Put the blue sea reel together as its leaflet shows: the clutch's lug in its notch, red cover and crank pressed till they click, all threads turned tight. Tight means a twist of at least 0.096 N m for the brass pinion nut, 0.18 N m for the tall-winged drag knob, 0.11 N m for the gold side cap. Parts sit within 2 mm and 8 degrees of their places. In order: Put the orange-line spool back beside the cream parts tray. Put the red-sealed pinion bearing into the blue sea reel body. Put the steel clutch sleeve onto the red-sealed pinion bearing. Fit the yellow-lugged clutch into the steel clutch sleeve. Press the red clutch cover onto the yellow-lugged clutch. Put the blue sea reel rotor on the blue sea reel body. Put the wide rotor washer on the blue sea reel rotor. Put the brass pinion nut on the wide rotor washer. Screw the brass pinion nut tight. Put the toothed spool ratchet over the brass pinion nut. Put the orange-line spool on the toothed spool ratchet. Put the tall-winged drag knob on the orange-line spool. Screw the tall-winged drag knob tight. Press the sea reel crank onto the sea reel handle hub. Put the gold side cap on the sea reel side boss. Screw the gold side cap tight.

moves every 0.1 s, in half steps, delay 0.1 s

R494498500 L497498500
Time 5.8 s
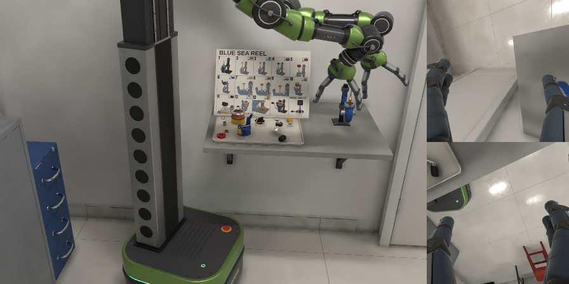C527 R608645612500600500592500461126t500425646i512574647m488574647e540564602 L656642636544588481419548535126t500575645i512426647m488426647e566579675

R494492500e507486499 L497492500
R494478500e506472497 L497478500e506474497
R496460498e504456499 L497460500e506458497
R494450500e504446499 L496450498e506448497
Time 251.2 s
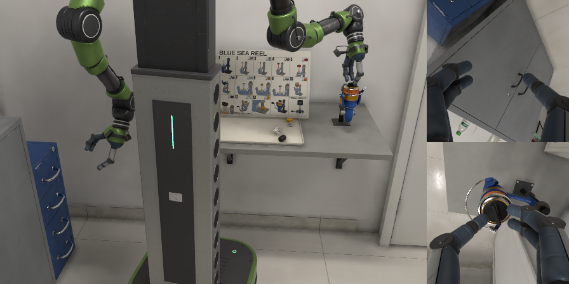C527 R636642667504600506477495597027t500477645i512521646m488521646e562590628 L393696609430571496552547429072t500545645i512456646m488456646e401572588

R499490499497492503500
hold
hold
hold
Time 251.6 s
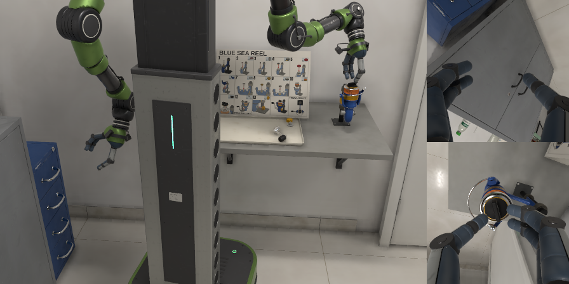C527 R636641667502600505474496596027t500477645i512521646m488521646e562590628 L393696609430571496552547429072t500545645i512456646m488456646e401572588

hold
hold
hold
R497498500
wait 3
R499494499500490500500i500501500m500501500
R494488500500482500500
R472486502499480499500
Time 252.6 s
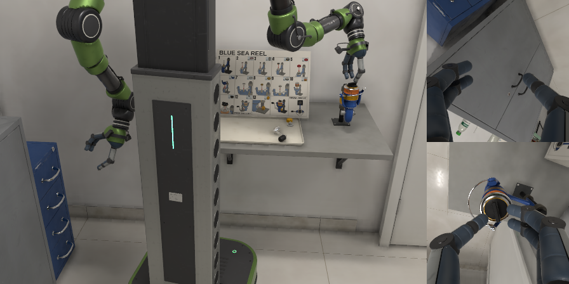C527 R636640667502600505470496595027t500477645i512522646m488522646e561590628 L393696609430571496552547429072t500545645i512456646m488456646e401572588

R445490502499482499500
R414514503499482499500
R389542504499480501500
R377564505499478501500
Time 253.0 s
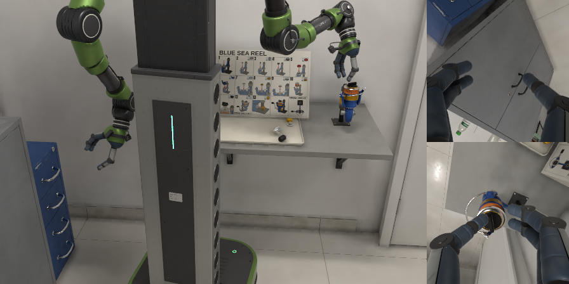C527 R624642667502600504459497591027t500477645i512522646m488522646e552593623 L393696609430571496552547429072t500545645i512456646m488456646e401572588

R374574504499476501500
R377580505499474501500
R377582505499472501500
R377584505497470503500
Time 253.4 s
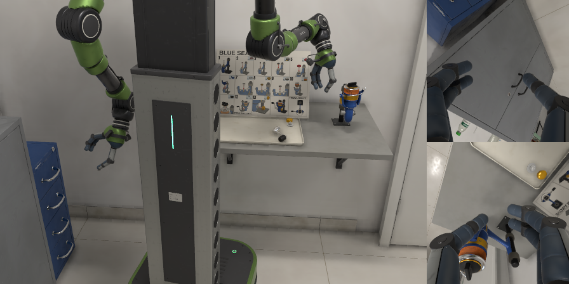C527 R603655668501600503446498584027t500477645i512522646m488522646e541595613 L393696609430571496553547429072t500545645i512456646m488456646e401572588

R377584505497470503500
R378586503499472501500
R381586503499474501500
R387586504499476501500
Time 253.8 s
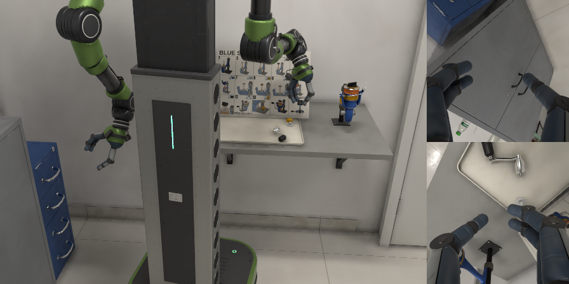C527 R582669669501600501433500574027t500477645i512522646m488522646e536594604 L393696609430571496553547429072t500545645i512456646m488456646e401572588

R398584504499478501500
R419580504499482501500
R442572502499488501500
R466558501501492501500
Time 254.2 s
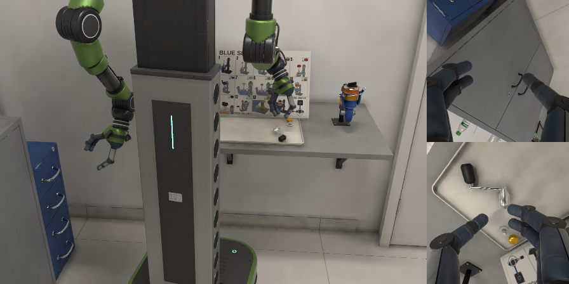C527 R567683669501600500425501566027t500477645i512522646m488522646e538594603 L393696609430572496553547429072t500545645i512456646m488456646e401572588

R482542501
R493524501501498501500
hold
hold
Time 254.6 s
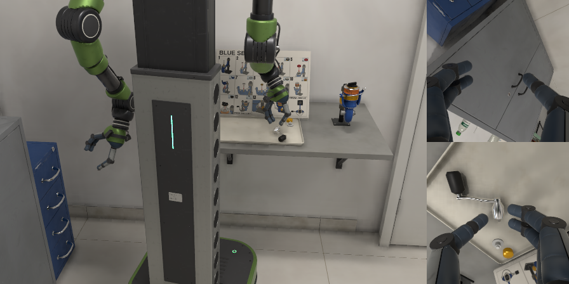C527 R565688669501600500424500565027t500477645i512522646m488522646e538594604 L393696609430572496553547429072t500545645i512456646m488456646e401572588

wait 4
R503500500
hold
hold
hold
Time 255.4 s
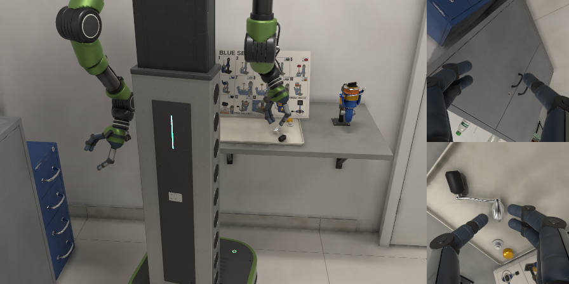C527 R565688669500600500424500565027t500477645i512522646m488522646e538594604 L393696609430572496553547429072t500545645i512456646m488456646e401572588

R500518500
R500532500
R500540500
R499538499
